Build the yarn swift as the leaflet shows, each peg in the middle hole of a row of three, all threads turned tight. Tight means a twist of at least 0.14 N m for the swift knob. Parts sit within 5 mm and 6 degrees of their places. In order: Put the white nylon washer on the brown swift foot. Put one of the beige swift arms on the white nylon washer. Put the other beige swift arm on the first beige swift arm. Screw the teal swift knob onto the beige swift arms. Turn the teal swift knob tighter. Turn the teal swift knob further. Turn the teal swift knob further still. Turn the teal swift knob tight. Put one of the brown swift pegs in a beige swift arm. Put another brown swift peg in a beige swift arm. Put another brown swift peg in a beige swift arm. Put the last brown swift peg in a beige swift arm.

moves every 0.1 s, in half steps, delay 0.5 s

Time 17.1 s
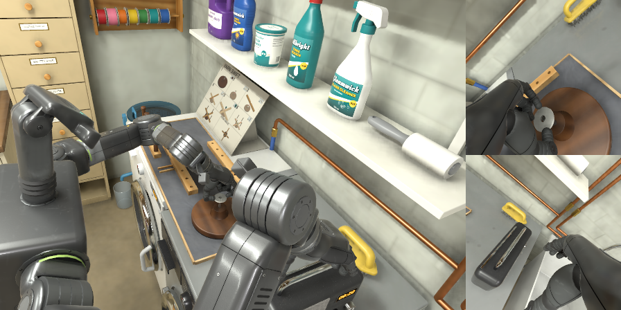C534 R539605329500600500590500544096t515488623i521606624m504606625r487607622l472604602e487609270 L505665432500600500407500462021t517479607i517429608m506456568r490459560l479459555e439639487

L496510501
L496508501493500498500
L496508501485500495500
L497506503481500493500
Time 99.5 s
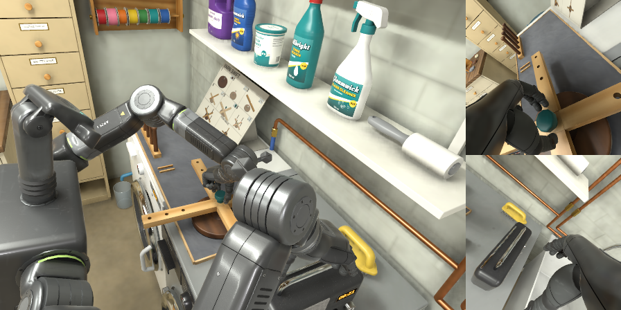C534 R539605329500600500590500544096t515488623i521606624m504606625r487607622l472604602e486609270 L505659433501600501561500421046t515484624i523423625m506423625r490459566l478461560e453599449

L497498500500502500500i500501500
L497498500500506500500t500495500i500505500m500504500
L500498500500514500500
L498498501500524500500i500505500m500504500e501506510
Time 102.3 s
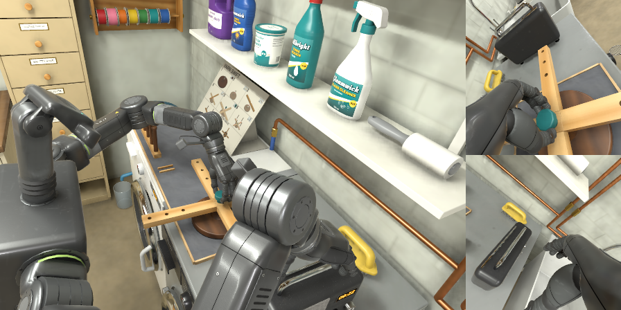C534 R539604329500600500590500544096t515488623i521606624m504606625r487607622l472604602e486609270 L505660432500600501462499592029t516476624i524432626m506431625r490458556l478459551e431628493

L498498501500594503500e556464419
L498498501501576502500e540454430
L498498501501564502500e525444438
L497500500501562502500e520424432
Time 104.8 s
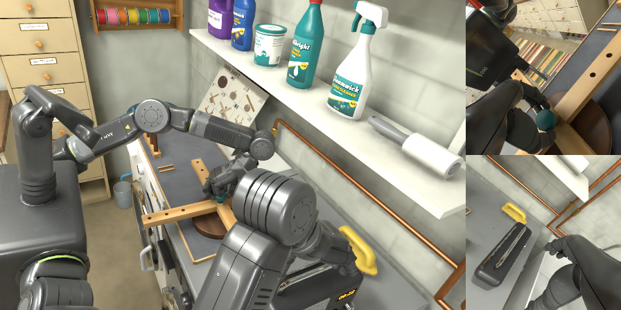C534 R539604328500600500590500544096t515488623i521606624m504606625r487607622l472604602e486609270 L505660432500600501597499525035t514478624i524429626m506428625r490458556l478459551e455603449

L497496500499384498500i500501499r500500504l500500502e420530600
L497496500499382498500r500500502
L497494500497384497500r500500502
L496498501500386497500l501500502e422436526
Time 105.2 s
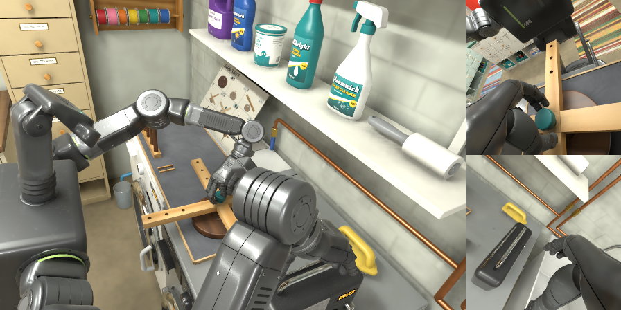C534 R539604329500600500590500544096t515488623i521606624m504606625r487607622l472604602e486609270 L505660433499600502552499585045t515484624i524423626m506424625r490459560l478461555e446608472

L497498500500390497500
L497498500500394497500e447386464
L497498497499400498500l500500501e464368425
L496496498499410498500
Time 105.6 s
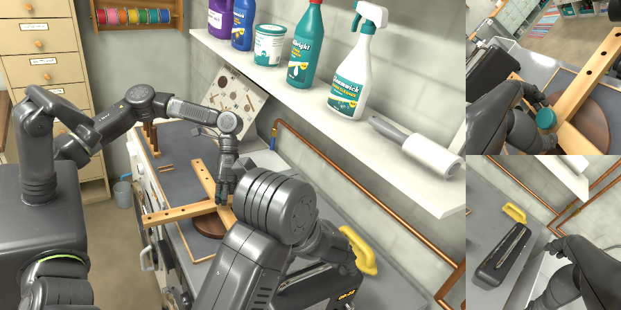C534 R539604329500600500590500544096t515488623i521606624m504606625r487607622l472604602e486608270 L505660433499600501468499595045t515483624i524424625m506424625r490460565l478460557e430609488

L496498501499420498500e489376363
L497498503502426499500e497394345
L498498504502426499500e505424360
L497496503500424500500e510456390
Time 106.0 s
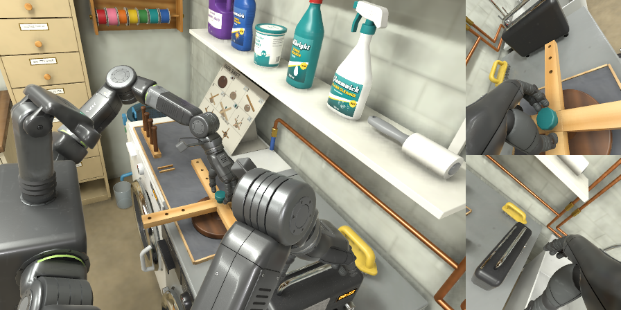C534 R539604329500600500590500544096t515488623i521606624m504606625r487607622l472604602e486608270 L505660433499600500418499557045t515483624i524424625m506424625r490460566l479460559e420589482

L497498503500418500500e517476416
L497498503500418500500e524494442
L500498500502424499500e529506472
L497498500502442499500e527512492
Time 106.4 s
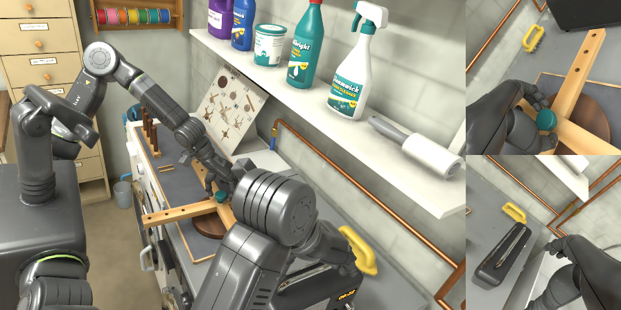C534 R539605328500600500590500544096t515488623i521606624m504606625r487607622l472604602e486609270 L505660432500600500400500501045t515483624i524424625m506424625r490460566l478461559e418569456

L497498500500468500500
hold
L497498500500498500500
L497498500
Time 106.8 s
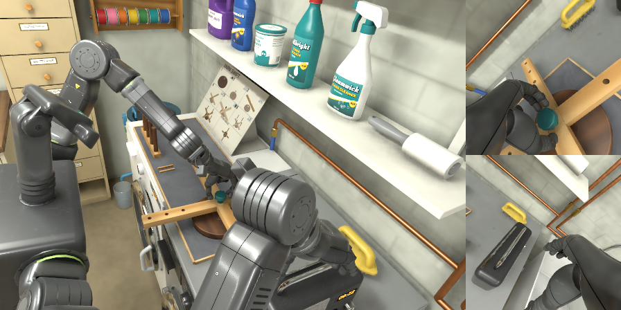C534 R539604329500600500590500544096t515488623i521606624m504606625r487607622l472604602e486608270 L504660433500600499410500456045t515483624i524424625m506424625r490460566l478461559e422566445

hold
Lt500498500i500501500m500502500
L498498501500506500500t500495500i500504500m500505500
L498498501500512500500e498508528
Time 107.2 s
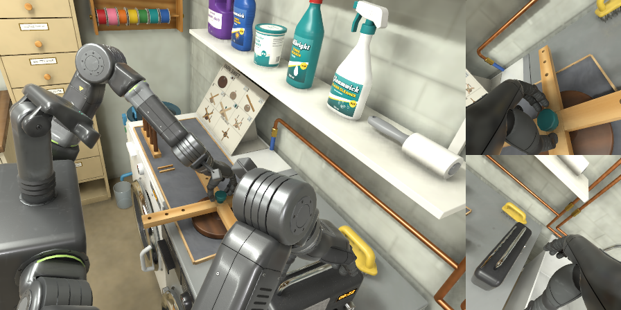C534 R539605329500600500590500544096t515488623i521606624m504606625r487607622l472604602e486608270 L504660433500600500421500438045t515483624i524424625m506424625r490460566l478461559e424567445

L498498501500524500500t500496500i500504500m500504500e495516552
L496500501500536500500t500496500i500504500m500504500e494526578
L497498500498564501500t499500500m500504500e487556628
L497498500497590500500t499501500i500504500m500504500e485600673
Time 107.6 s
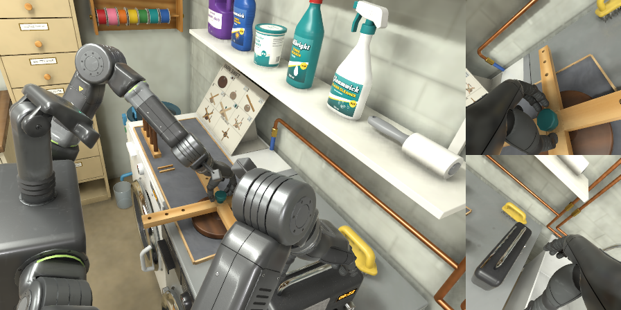C534 R539605329500600500590500544096t515488623i521606624m504606625r487607622l472604602e486608270 L505660433500600500421500439041t515481624i524425625m506426625r490460566l478461559e424567445

L498500504499600498500t500496499i499500500m500502499e482618665
L497498503499598498500t501485497i499505499m500506498r500500498l501500498e486622629
L496498498499596498500t502476494i498509498m500509497r500500497e499636602
L497498497499596498500t501475493i499513497m500510496l501500497e512650583
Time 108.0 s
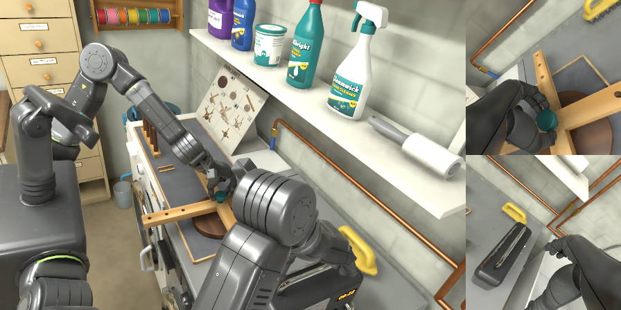C534 R539604329500600500590500544096t515488623i521606624m504606625r487607622l472604602e486608270 L505660432500600500411500455033t516478625i524429625m506430625r490460566l478461559e423573460

L499498498499596498500t501476493i499514497m500512496r500500497e525652555
Re504502502 L499498498500600500500r500500497l500500498e542640524
Re505506503 L496498498500478500500t497476492r500500497l500500498e492468491
Lt495476492i498515496m501510496r500500497l500500498
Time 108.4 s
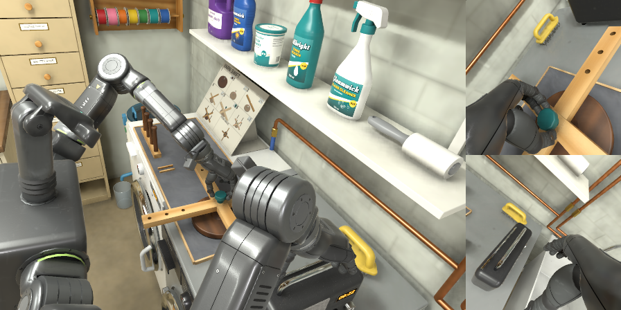C534 R539604329500600500590500545096t515488623i521606624m504606625r487607622l472604602e486609270 L505660433499600500402499517031t516476624i524429625m506432625r490460565l479460558e421597487

hold
Li498512496r500499497l500499498
hold
L498498504500502500500t505470490i498515496m500515494l500499498
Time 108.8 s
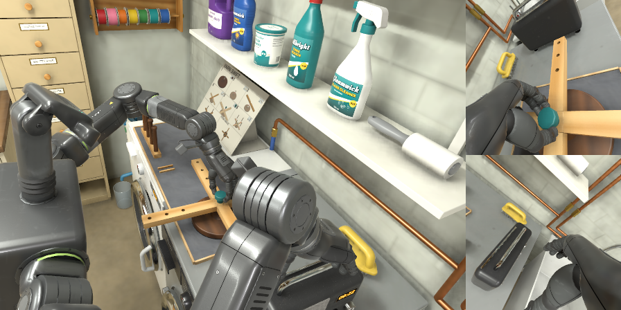C534 R539604329500600500590500544096t515488623i521606624m504606625r487607622l472604602e487609270 L505660433499600500429500571028t521475624i524430625m505434624r490460561l479460556e425618494

L498498501500508500500t505467488i497516495m500516493r500499499
L498498501500512500500i497517495m499517493l500499499
L498498501500516500500r499499499l500499499
L498498501500516500500r499499499
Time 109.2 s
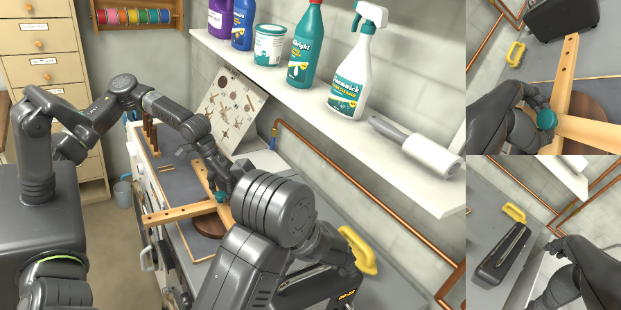C534 R539604328500600500590500544096t515488623i521606624m504606625r487607622l472604602e487609270 L505660433500600500411500545029t512475624i524431625m506432625r490460558l479460553e422607493

L498498501500516500500
L496498501500516500500m501515494r500498499
L496498501499516498500
L496498501499516498500
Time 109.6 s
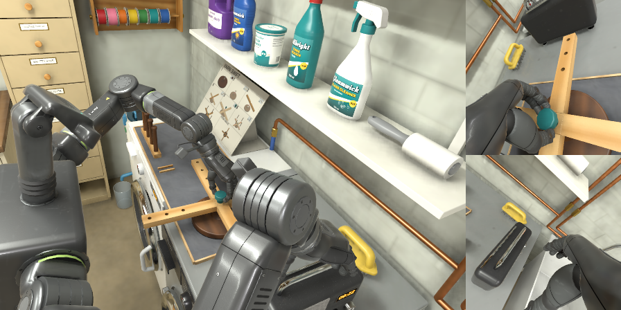C534 R539604329500600500590500544096t515488623i521606624m504606625r487607622l472604602e487609270 L505660433499600500413500550028t514475624i524431625m505432625r490459557l478459552e422609493

L496498498500516500500
L496498498500516500500
L496498498500512500500t497467487i498519494
L496498498500510500500
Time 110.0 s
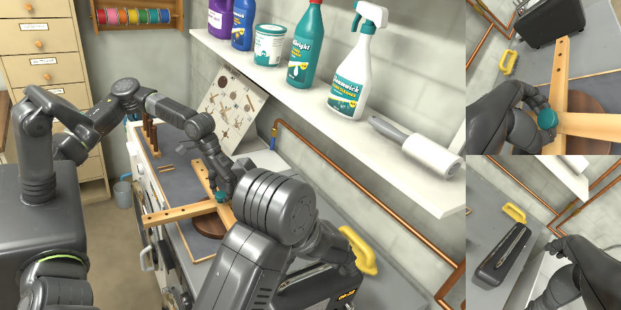C534 R539605329500600500590500544096t515488623i521606624m504606625r487607622l472604602e487609270 L505660433499600500419499559028t517475624i524431625m505433625r490457556l478458551e423612494

L497498500500498500500
hold
Lt494467487m500513495
hold
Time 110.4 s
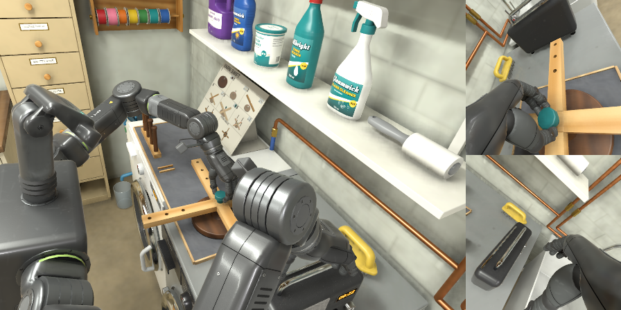C534 R539605329500600500590500544096t515488623i521606624m504606625r487607622l472604602e487609270 L505660433499600500425500567028t520475624i524430625m506434624r490457556l478458551e424614494

hold
L497496500500500500500t496479494i498511497m500508497
L497496500500496500500t499496500i500502500m500502500
L497494500500492500500t500501500i500499500m500499500
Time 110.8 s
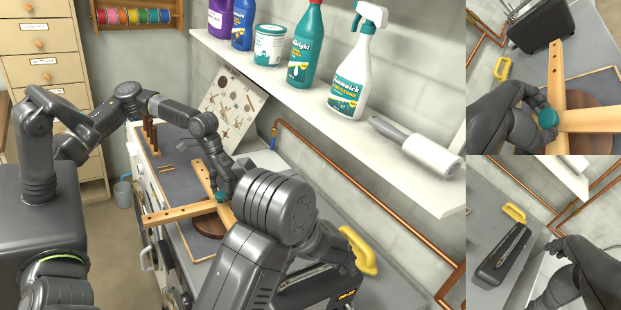C534 R539604329500600500590500544096t515488623i521606624m504606625r487607622l472604602e487609270 L505660433499600500424500565028t519475624i525430625m505434625r490457556l478458551e424614494

L496494501499490498500t500501500i500499500m500499500
L496494501499488498500t500501499i500498499m500498499
L494490502502486499500t500502500i500497500m500498500
L489474509500486500500t501502500i500497500m500497500
L480458523500486500500i500499500
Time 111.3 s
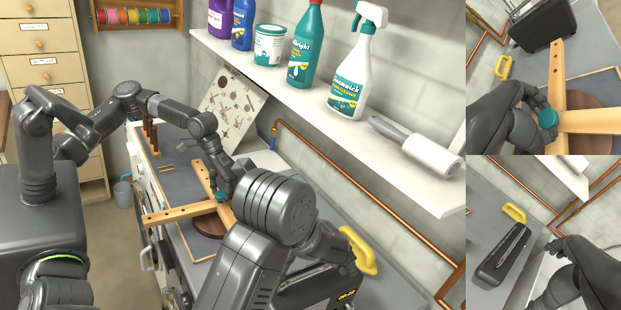C534 R539605329500600500590500544096t515488623i521606624m504606625r487607622l472604602e487609270 L505660433499600500422499562032t519477625i525429626m505433625r490457556l478458551e424613494

L457458548500480500500t500501500i500501500e441478520
L437470574500470500500t498501500m501499500r500502502l500501502e414482530
L422482590500462500500t497500500m501499500r500501504l500501503
L419490595500460500500t497500500i499501500r500502507l501502506
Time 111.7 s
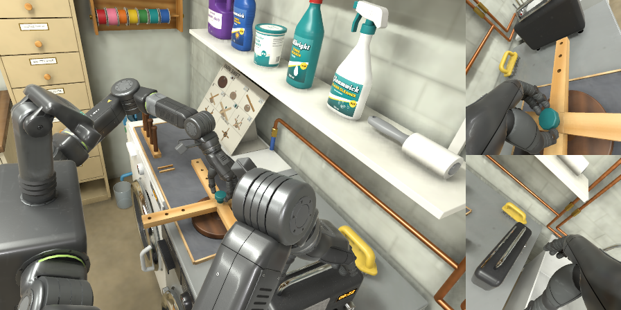C534 R539605329500600500590500544096t515488623i521606624m504606625r487607622l472604602e487609270 L505658434500600500417500556036t519479624i525426625m505430625r490457556l478458551e422611494

L417494594501460502500t497499500i499500500l501501504
L420494594501460502500m500499500r500500504l500500503e394520521
L420492594501460502500r500500502l500500502e396524515
L419492593500460500500r500500502e399532509
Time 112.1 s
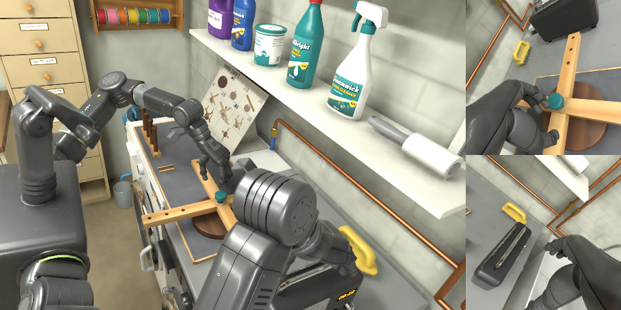C534 R539604329500600500590500545096t515488623i521606624m504606625r487607622l472604602e487609270 L492651448500600499407500537037t517480624i525427625m506428625r490458558l478459553e407608499

L419494593501460502500
L420494594501460502500r500500502l501500501
L420494594501460502500r500501501
L422492593501460502500r500501501
